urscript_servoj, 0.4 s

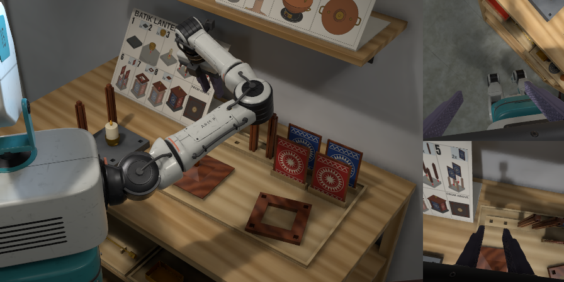R joints 129 69 -120 91 -100 87 -111, 515 -525 1047, 28 -32 -91, -77 -64 -1, 38. L joints 150 32 -100 106 -35 99 -107, 284 112 1211, 0 0 -100, 0 -100 0, 128. Torso joints 347. Base. Camera -885 -145 1991, 76 -21 -61, -25 -97 1
servoj([2.2465, 1.1975, -2.0962, 1.5874, -1.7415, 1.5172, -1.9308]) # right
rq_move(180) # right
servoj([2.6207, 0.5637, -1.7469, 1.8438, -0.6141, 1.7276, -1.8634]) # left
rq_move(0) # left
set_torso([0.347])
set_base([0.000, 0.000, 0.0000])

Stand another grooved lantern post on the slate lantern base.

servoj([2.2988, 1.4447, -2.0759, 1.6308, -1.8499, 1.5549, -2.1242]) # right
servoj([2.6209, 0.5632, -1.7472, 1.8436, -0.6152, 1.7280, -1.8637]) # left
set_base([0.000, 0.000, -0.0002])
